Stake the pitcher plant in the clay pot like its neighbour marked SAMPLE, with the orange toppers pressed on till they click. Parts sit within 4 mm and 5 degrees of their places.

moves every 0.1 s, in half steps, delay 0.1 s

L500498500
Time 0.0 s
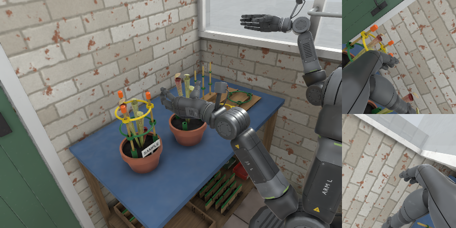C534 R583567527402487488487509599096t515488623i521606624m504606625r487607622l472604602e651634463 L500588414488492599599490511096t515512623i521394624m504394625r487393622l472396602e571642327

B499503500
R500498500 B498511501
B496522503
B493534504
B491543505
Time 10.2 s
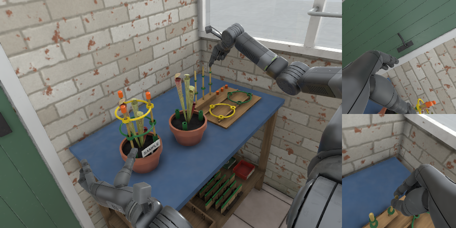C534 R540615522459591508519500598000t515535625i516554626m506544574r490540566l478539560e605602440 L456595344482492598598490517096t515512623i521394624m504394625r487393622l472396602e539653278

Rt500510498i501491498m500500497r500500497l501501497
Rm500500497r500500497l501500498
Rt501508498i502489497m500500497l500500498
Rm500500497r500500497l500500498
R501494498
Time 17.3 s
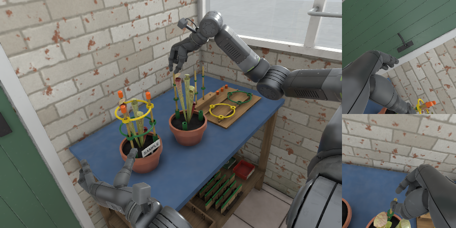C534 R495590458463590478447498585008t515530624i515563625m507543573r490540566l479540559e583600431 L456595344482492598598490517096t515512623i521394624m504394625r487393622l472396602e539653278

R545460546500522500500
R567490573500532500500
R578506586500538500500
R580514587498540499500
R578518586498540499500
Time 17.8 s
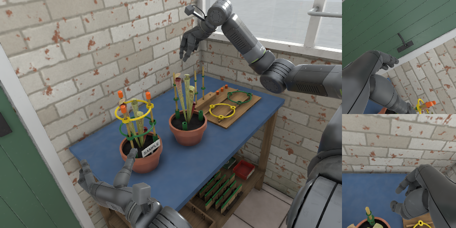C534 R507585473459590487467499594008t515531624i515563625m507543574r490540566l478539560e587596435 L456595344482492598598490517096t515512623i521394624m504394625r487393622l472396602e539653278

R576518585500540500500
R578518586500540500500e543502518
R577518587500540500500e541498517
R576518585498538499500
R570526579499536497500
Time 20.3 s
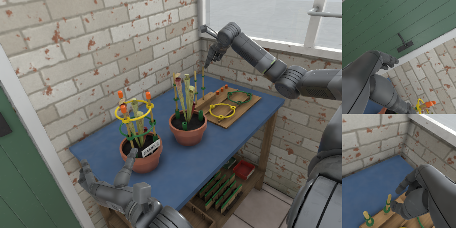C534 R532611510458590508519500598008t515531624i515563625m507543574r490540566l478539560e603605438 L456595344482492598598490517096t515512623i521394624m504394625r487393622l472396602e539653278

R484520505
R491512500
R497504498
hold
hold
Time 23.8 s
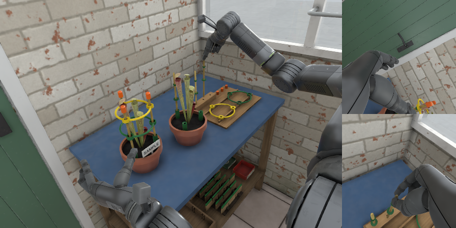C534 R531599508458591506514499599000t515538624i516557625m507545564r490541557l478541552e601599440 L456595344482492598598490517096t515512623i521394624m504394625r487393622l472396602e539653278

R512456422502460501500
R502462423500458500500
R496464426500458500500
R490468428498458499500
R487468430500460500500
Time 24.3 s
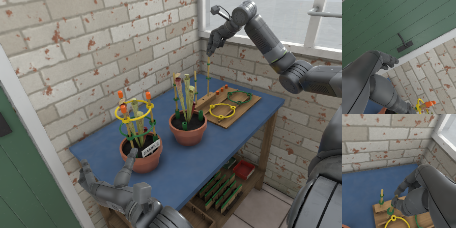C534 R533589489458591493481498598000t515538624i516557625m507545564r490541557l478541552e608601441 L456595344482492598598490517096t515512623i521394624m504394625r487393622l472396602e539653278

R483468433500460500500
R481470432500458500500
R480470429498460499500
R479472428498460499500
R476480429499466502500
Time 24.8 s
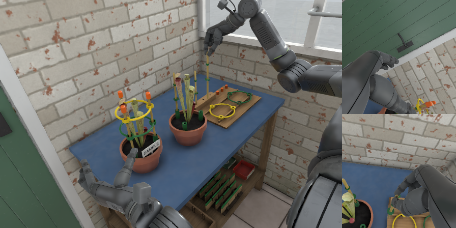C534 R530582472463591480449499586000t515538624i516557625m507545564r490541557l478541552e605600441 L456595344482492598598490517096t515512623i521394624m504394625r487393622l472396602e539653278

R472492431499472502500
R470502439500480500500
R470508448500486500500
R473512459
R477514468498496499500
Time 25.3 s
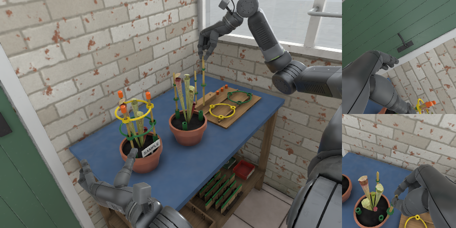C534 R523581456468591472432499573000t515538624i516557625m507545564r490541557l478541552e600600439 L456595344482492598598490517096t515512623i521394624m504394625r487393622l472396602e539653278

R484510479
hold
hold
R501498498
hold
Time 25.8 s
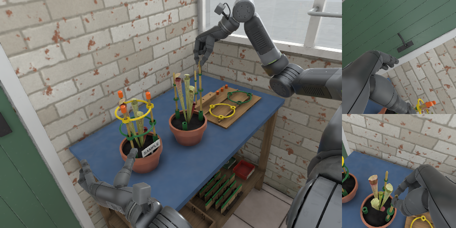C534 R520583452469591471430499572000t515538624i516557625m507545564r490541557l478541552e598602438 L456595344482492598598490517096t515512623i521394624m504394625r487393622l472396602e539653278

hold
R501506498502500501500
R501514498502500504500
R503524499
R503530499502500501500
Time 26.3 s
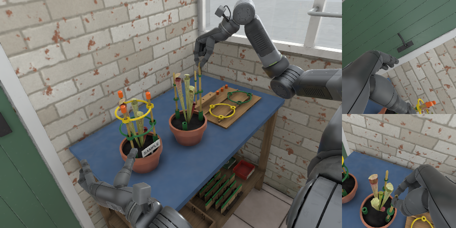C534 R520585452468590472430498572000t515538624i516557625m507545564r490541557l478541552e599604437 L456595344482492598598490517096t515512623i521394624m504394625r487393622l472396602e539653278

R501538498
R500542500
R500536500
R500524500
R501514498
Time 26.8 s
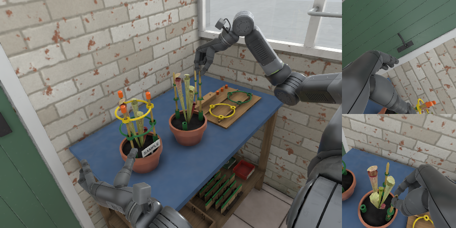C534 R520594452468591472430497572000t515538624i516557625m507545564r490541557l478541552e602610435 L456595344482492598598490517096t515512623i521394624m504394625r487393622l472396602e539653278

hold
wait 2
Rt502506498r499501500
hold
R502500501
hold
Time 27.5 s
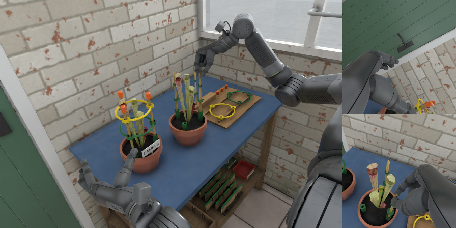C534 R520595452468591472431497572000t516538624i516557625m507545564r490542557l478541552e603611435 L456595344482492598598490517096t515512623i521394624m504394625r487393622l472396602e539653278

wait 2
Rt501504499i501495499
Rt500501500i500498500
Rt500499500i500501500
Rt500499500
Rt500498500i500502500
Rt500498500i499503500
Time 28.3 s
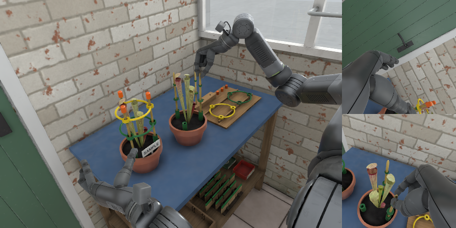C534 R520595452468591472431498572000t516536624i516558625m507545564r490542557l478541552e603611435 L456595344482492598598490517096t515512623i521394624m504394625r487393622l472396602e539653278

Rt500497500i499503500
Rt500497500i500503500m500500502r500499502l500499502
Rt500497500i500502500m500499507r501497504l500500503
Ri500502500r500499506l500499503
Rm499501504r500500505
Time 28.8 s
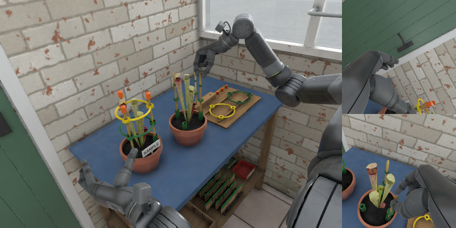C534 R520596452468591472431497572006t516532624i516562625m507544568r490540560l478541554e603611435 L456595344482492598598490517096t515512623i521394624m504394625r487393622l472396602e539653278

Rm499500502l501498504
R501494498m500500502r500500502
R501480498t499499500m500500502r500500502
R500462500m500500502l500500502
R501442503500502500500
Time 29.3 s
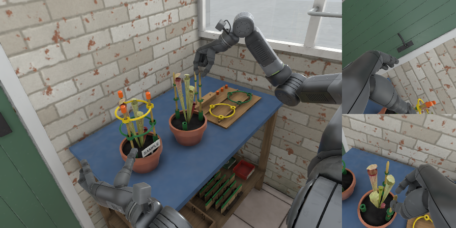C534 R520593452468591472430497572008t515531624i516563625m506544572r490540566l479539558e603611435 L456595344482492598598490517096t515512623i521394624m504394625r487393622l472396602e539653278

R501432510500508500500
R506448526500520500500m500499501
R508476546500530500500
R510500559500538500500m500500501
R512510564499540502500
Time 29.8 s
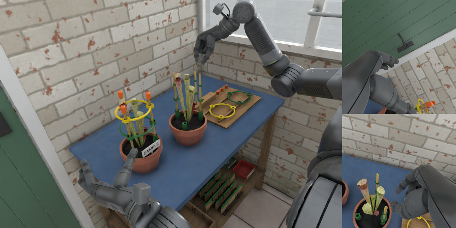C534 R521583459464591477441498581007t515531624i516563625m506543574r490541566l478539560e599602438 L456595344482492598598490517096t515512623i521394624m504394625r487393622l472396602e539653278

R510514563499540502500
R511514561500540500500
R509514561498540499500
R509512561498542499500
R508514562500542500500
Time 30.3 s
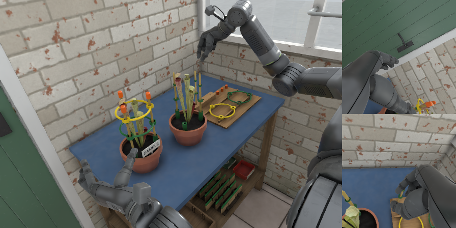C534 R523587475458590489472499596008t515531624i516563625m506544575r490541566l478539560e600602438 L456595344482492598598490517096t515512623i521394624m504394625r487393622l472396602e539653278

R509514561500540500500
R511516561500540500500
R509518561500540500500
R507532557500538500500
R506546550500534500500
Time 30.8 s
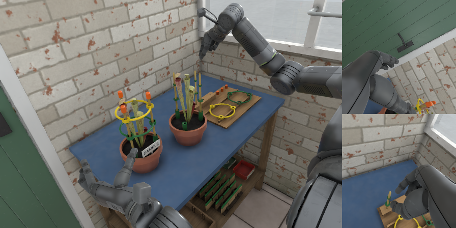C534 R525591491457590503505500600008t515531624i516563625m506544575r490541566l478539560e598600438 L456595344482492598598490517096t515512623i521394624m504394625r487393622l472396602e539653278

R506560533500522500500e507518495
R504564518500512500500
R503556506
R502540501
R501520498
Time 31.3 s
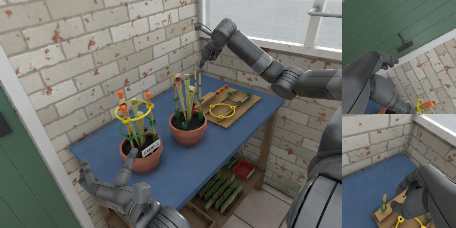C534 R526605497458590508519500598008t515531624i516563625m506544575r490541566l478539560e599604437 L456595344482492598598490517096t515512623i521394624m504394625r487393622l472396602e539653278

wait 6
R501496498
hold
hold
hold
R492508507
R481520512501500498500
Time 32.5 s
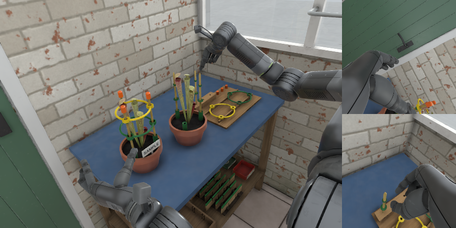C534 R526607497458590508519500598008t515531624i516563625m506544575r490541566l478539560e600606436 L456595344482492598598490517096t515512623i521394624m504394625r487393622l472396602e539653278

R473528515
R475530511
R480526507
R485520503
R491512500
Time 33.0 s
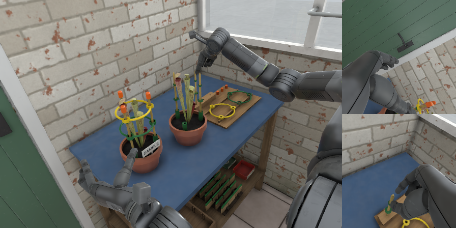C534 R521613500459591508519500598008t515531624i516563625m506544575r490541566l478539560e596606435 L456595344482492598598490517096t515512623i521394624m504394625r487393622l472396602e539653278

hold
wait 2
Rt500502500i500498500
Rt500504500i500496500
Ri500496500
Rt500504500i500495500
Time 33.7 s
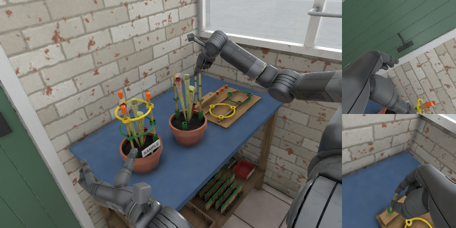C534 R519615500459591508519500598005t515532624i516561625m506544575r490541566l478539560e596606435 L456595344482492598598490517096t515512623i521394624m504394625r487393622l472396602e539653278

Rt500503500i500495500
Rt500503500i500495500
Rt500502500
Rt501503499i501496498m500500499r500500499l501500499
Rt501507498i501493497m500500497r500500497l501500497
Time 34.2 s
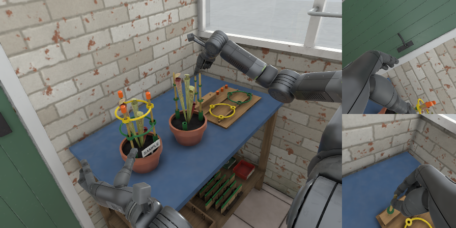C534 R519615500459591508519500598000t515536624i516556626m506544575r490541566l478539560e596606435 L456595344482492598598490517096t515512623i521394624m504394625r487393622l472396602e539653278

R500498500
Rt500508498i501493498m500500497r500500497l501500497
Rm500500497r500500497l501500497
Rm500500497
Rm500500497r500500497l500501498
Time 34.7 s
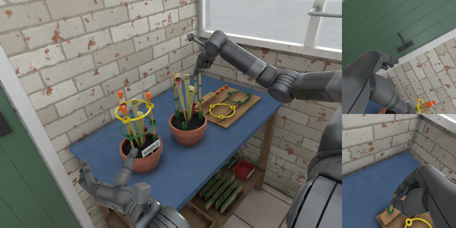C534 R519615500459591508519500598000t515537624i516555625m506544571r490540562l479539556e596606435 L456595344482492598598490517096t515512623i521394624m504394625r487393622l472396602e539653278

R501488498
R501470498t501507498m500500497r500501498l500501499
R501450498
R501438498
R505434487m500501498r500501498l500501499
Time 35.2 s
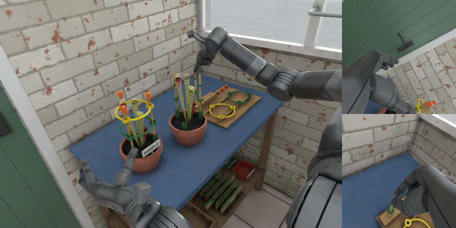C534 R519611500459591508519500598000t515537624i516555626m506544566r490541559l479540553e595604435 L456595344482492598598490517096t515512623i521394624m504394625r487393622l472396602e539653278

R514432467
R522430441
R526426423e509492508
R517424418499500502500
R504424429
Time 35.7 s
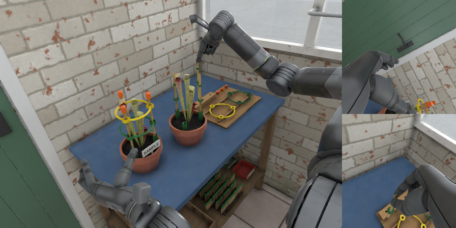C534 R523594491458591509519500598000t515537624i516555626m506545565r490542557l478541552e594600437 L456595344482492598598490517096t515512623i521394624m504394625r487393622l472396602e539653278

R491432447
R487446463498500499500
R490466481
R496484491
hold
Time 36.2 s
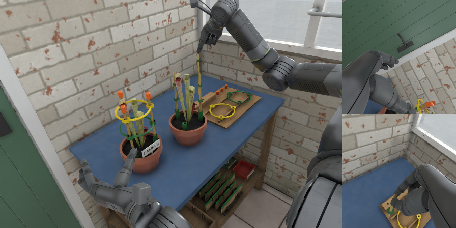C534 R522580479458590508520500598000t515537624i516555626m506545565r490542557l478541552e589594437 L456595344482492598598490517096t515512623i521394624m504394625r487393622l472396602e539653278

hold
hold
hold
hold
B496500500
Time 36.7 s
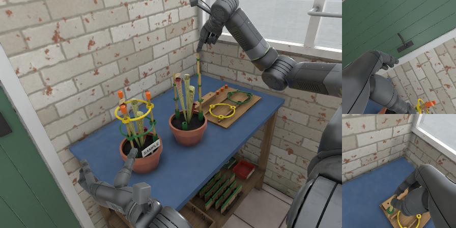C534 R522580479458590508520500598000t515537624i516555626m506545565r490542557l478541552e589594437 L456595344482492598598490517096t515512623i521394624m504394625r487393622l472396602e539653278

B485500500
B469501500
B456502501
B447502501
B445502501
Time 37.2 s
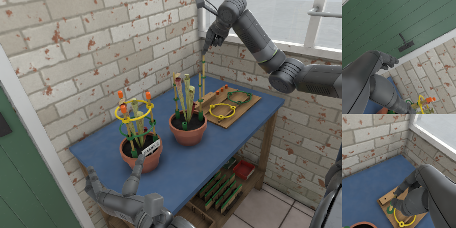C534 R527581474458591507520501598000t515537624i516555626m506545565r490542557l479541552e597594429 L461595339482492598598490517096t515512623i521394624m504394625r487393622l472396602e547653269

B450502500
B461501500
B476501500
hold
hold
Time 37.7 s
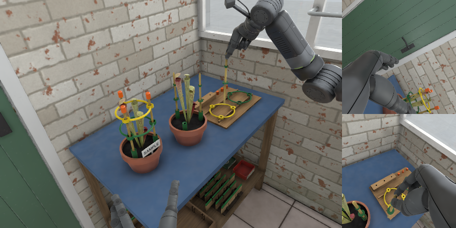C534 R546579453458590508519500598000t515537624i516555626m506545565r490542557l478541552e613594412 L481594318481491598598490518096t515512623i521394624m504394625r487393622l472396602e563653253

hold
hold
hold
hold
hold
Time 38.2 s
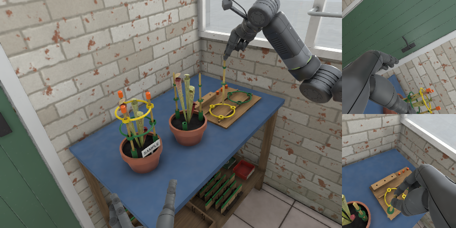C534 R544580455458590508519501598000t515537624i516555626m506545565r490542557l478541552e613594412 L479595320481492598598490518096t515512623i521394624m504394625r487393622l472396602e563653253

hold
hold
hold
hold
R488496484
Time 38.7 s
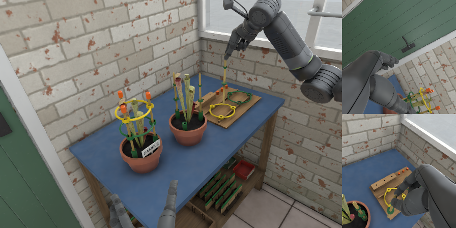C534 R545580454458590508519501598000t515537624i516555626m506545565r490542557l478541552e613594412 L480595319482492598598490518096t515512623i521394624m504394625r487393622l472396602e563653253

R473496471
R450496451500498500500
R434498435500496500500
R421496421500496500500e443488470
R416496418500496500500e449472476
